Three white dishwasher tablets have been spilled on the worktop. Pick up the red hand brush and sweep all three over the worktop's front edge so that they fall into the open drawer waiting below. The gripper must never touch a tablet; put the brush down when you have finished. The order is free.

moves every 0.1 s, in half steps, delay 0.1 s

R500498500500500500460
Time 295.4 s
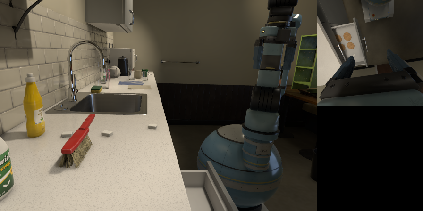C515 R594510428500600500600500505094e644429525

R489500501501500502460
R472506500500500504460
R442514498500500509467
R412522499501500513500
R393528498500500516500
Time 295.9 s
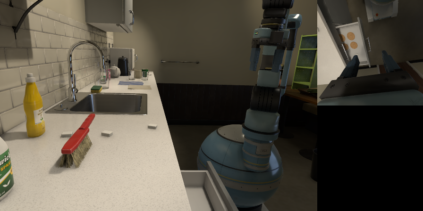C515 R583513428494600501600506505058e642429521

R388530497499498519500
R386530498500498521500
R384530499500500521500
R384530499499500519500
R383530497501500518500
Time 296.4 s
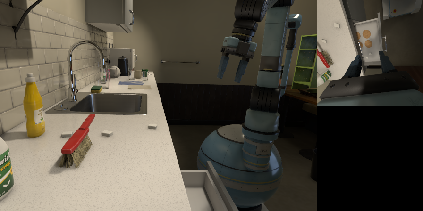C515 R552522428478597501597522505052e633430509

R385528496502500520500
R385530496500500521500
R386528498500498521500
R384530499500498521500
R385528496500500521500
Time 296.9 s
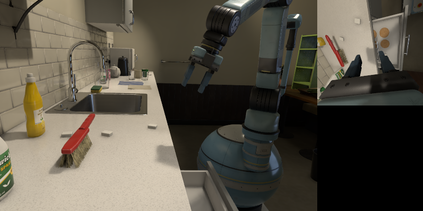C515 R522530427462592502592538507052e621434494

R384528499499500519500
R383528497499500519500
R384528499500500521500
R385528496500498521500
R385528496500498521500
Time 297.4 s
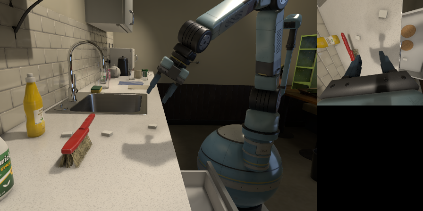C515 R491538427447584502584553507052e607441480

R385528496499500519500
R385528496499500519500
R386526498500498521500
R391526497502498520500
R409520498500500516500
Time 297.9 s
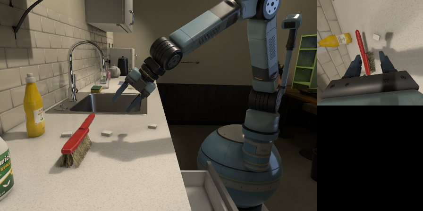C515 R461546426433574503574566509052e591453467

R436514497500500512500
R464506497499500507500
hold
hold
R500496500
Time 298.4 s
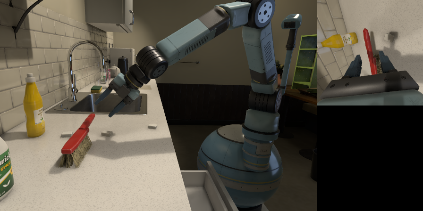C515 R452549426429571503571570508052e586458462

hold
R494502501
R484510504
R467522507
R453532506498498501500
R447542504
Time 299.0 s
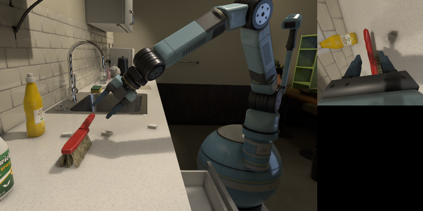C515 R447552427429571503571570508052e580462461

R449544503
R458538503
R471528502
R482514501
hold
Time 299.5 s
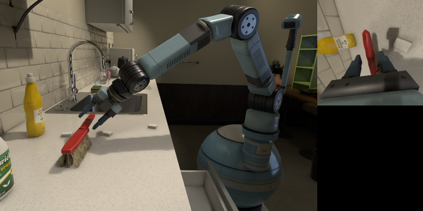C515 R437563427429571502570571509052e571470460

hold
R501496502500500500460
R501498502500500500460
R501498502500500500460
R500496500500500500460
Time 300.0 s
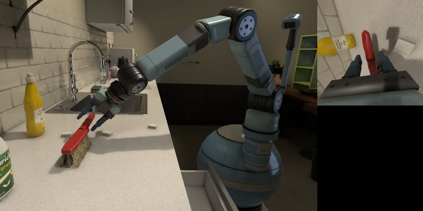C515 R436563427429570502570571509046e571471460

R500496500500500500460
R500496500500500500467
hold
hold
R501498502
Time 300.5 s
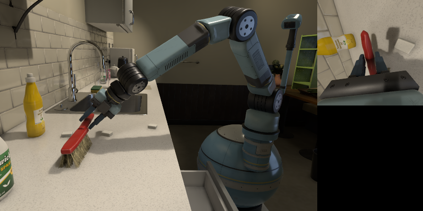C515 R436563427429571502570570509030e570471460

hold
R499488503
R496474505499502503500
R490458510498500505500
R483452519498500505500
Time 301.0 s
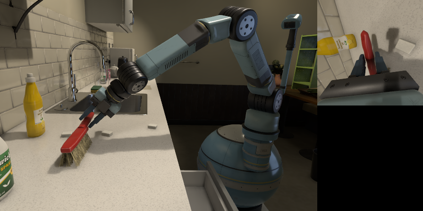C515 R435560428428570503570571509030e571469460

R469458534496498509500
R456476541495496512500
R442490556497496515500
R431496564496494518500
R423498571496494518500
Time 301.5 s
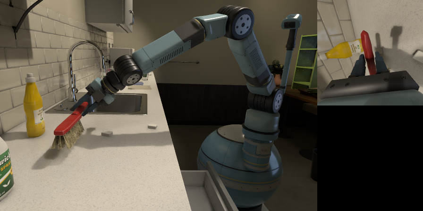C515 R424554438422562500562578510030e567471465

R421496576496494518500
R424498573496494518500
R428496568496494518500
R442496556498494513500
R461496540499496510500
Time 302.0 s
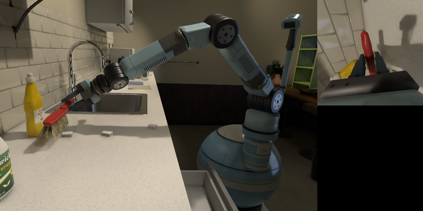C515 R404554457413549494548587511030e555478471

R478496522
hold
hold
hold
R501496502
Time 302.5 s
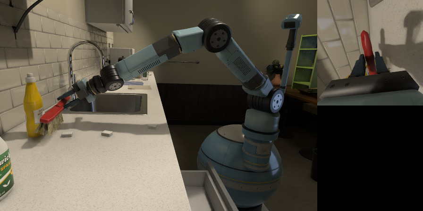C515 R400554461412546493545588512030e553480472

hold
hold
R501494502
hold
R501494502496500500500
hold
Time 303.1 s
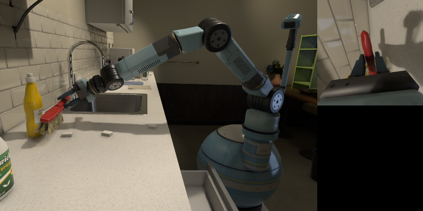C515 R400553461412546493545588512030e553480472

hold
R498514501500500500500
R501530502
R509538500
R522532502499500498500
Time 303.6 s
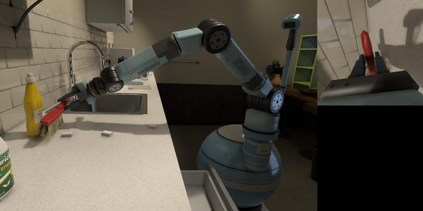C515 R401558461412546493545588512030e553483469

R546518508500504496500
R574504513501508493500
R592496512500510491500
R596498515499512489500
R598496511500514491500
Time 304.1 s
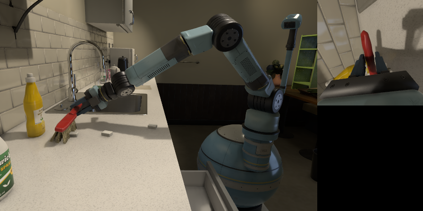C515 R417562463414551498550586510030e566475460

R599498509500514491500
R600498506499514489500
R600496506499514489500
R599498501499514489500
R600498499500514491500
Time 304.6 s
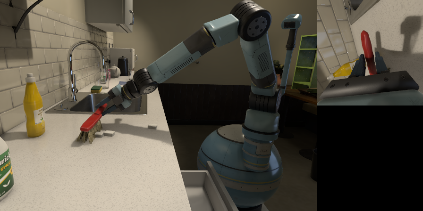C515 R444562465419558508558581504030e586466451

R600498499498514492500
R600498494497514490500
R599498492497512490500
R600498490499510489500
R601500487499506489500
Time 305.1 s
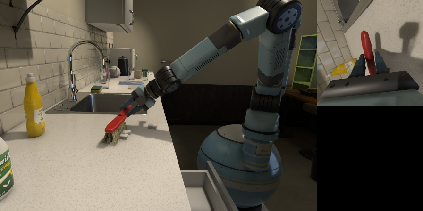C515 R470562463425564516565576496030e607460446

R600500485497502490500
R599498483496502489500
R597496484496502489500
R597496484497500490500
R600498485497500490500
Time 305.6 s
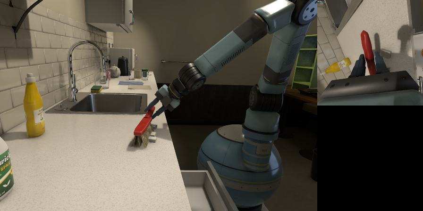C515 R496562459432572517572569493030e626451450

R595498485497500490500
R585496489497500490500
R560488496498502492500
R530478508498508497500
R502464524498514501500
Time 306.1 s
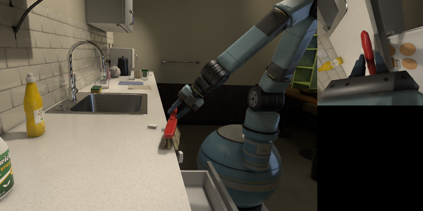C515 R517561456438577517577564492030e639446458

R488454536499518503500
R483462539499518503500
R486478536500520504500
R482490545501526506500
R476496559504532507500
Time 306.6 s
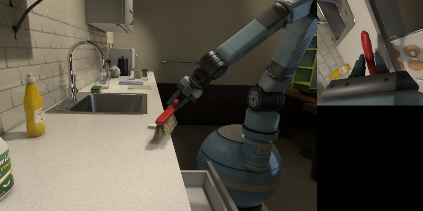C515 R514554466440575528573565479030e640447455

R472498569504536507500
R471498571502536508500
R473498570501536506500
R475498565501534506500
R480498550503526505500
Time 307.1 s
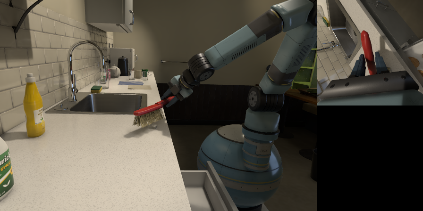C515 R507554484449571549559570460030e631457442

R486498533502516503500
R494496515499508503500
hold
R501496502499500503500
hold
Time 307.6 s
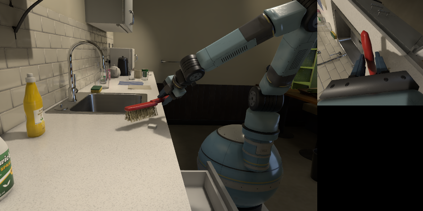C515 R505554490454569555553572454030e627459439

R500500500
R500512500
R502526499499500503500
R505532497
R512532489
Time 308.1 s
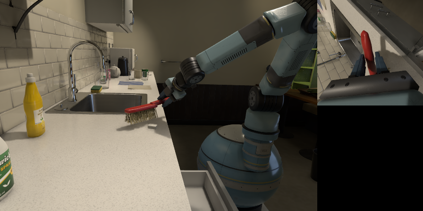C515 R505559490453569556552572455030e626462436

R530520472
R545506454
R551498448498496501500
R546496451498490501500
R542496456498482501500
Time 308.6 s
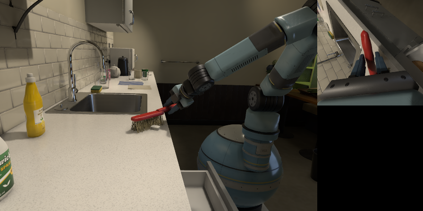C515 R515563480452569554553572456030e638464433

R537498461499478503500
R537496463499478503500
R538496465498484501500
R542492469500490500500
R542488472
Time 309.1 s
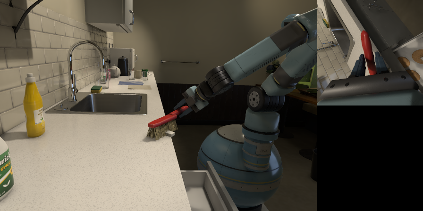C515 R525562469443568545559573465030e653461437

R532480480498498501500
R517474490
hold
R502492499
R498496501
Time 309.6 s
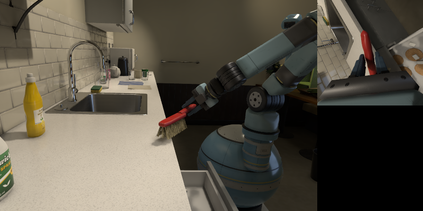C515 R531559465442568544560573466030e659459440

hold
hold
hold
R485494494498498501500
R465492487498494501500
R438492475498490501500
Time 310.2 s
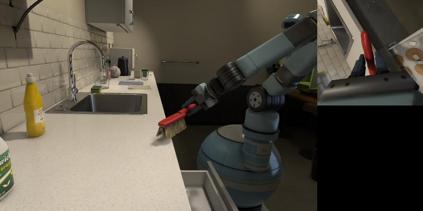C515 R529558464442568544560573467030e656459440

R422492468498486501500
R421492469498484501500
R429494471498484501500
R419496466498482501500
R404496460498482501500
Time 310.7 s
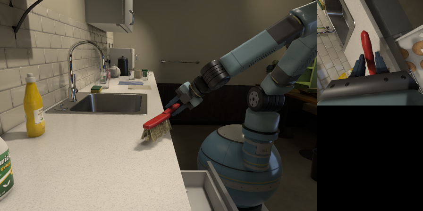C515 R509558457437569536565572475030e638459439

R397496459498480501500
R396498458498480501500
R396498458497478502500
R395498456497478502500
R396496458498480501500e411516513
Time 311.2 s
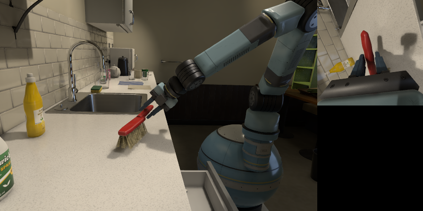C515 R482558446432569524568572487030e614461441

R396496458498480501500
R398496457498478501500
R396496458497480502500
R398498457497480502500
R403498458498480501500
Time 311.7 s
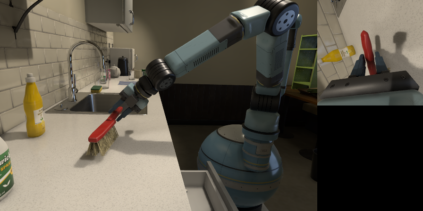C515 R454558434428569512569572500030e590466448

R421496466498482501500
R442498475496486500500
R463506484496492500500
R479514491498496501500
R492520493
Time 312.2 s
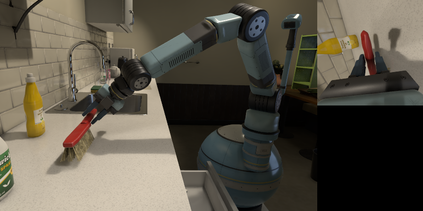C515 R437560428427569503569572508030e576472453

R497520499
R498510501497500499500
hold
hold
hold
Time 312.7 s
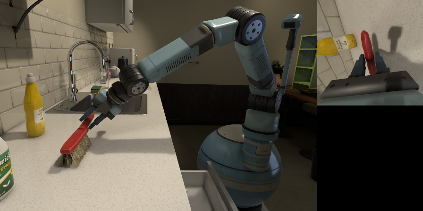C515 R436563427427569502569572508030e575473452

R500500500502500499522
hold
hold
hold
hold
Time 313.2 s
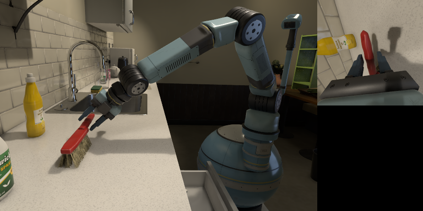C515 R436563427428569502569572508050e574473452

hold
R505492502
R516482500
R531468501
R544454501
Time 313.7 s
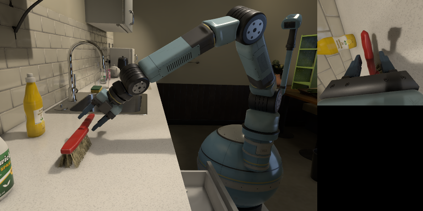C515 R438561427428569502569572509052e578470452

R551438501
R551424501
R547418501
R541414500
R532426500
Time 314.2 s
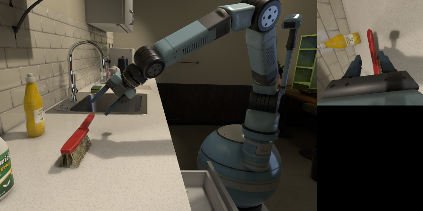C515 R451543427428569502569572509052e592458458

R522448499
R510472501
R504486503
hold
R500498500
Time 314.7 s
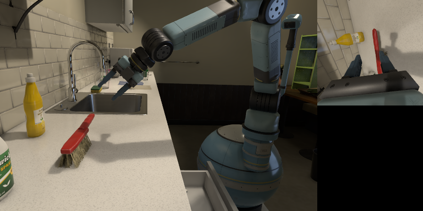C515 R455534427428569503569572509052e595454461

hold
hold
hold
hold
hold
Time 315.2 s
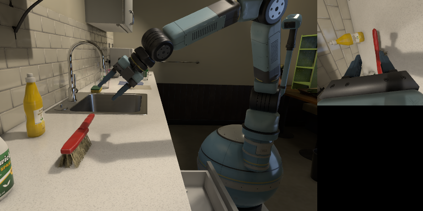C515 R455534427428569503569572509052e595454461

hold
hold
hold
hold
hold
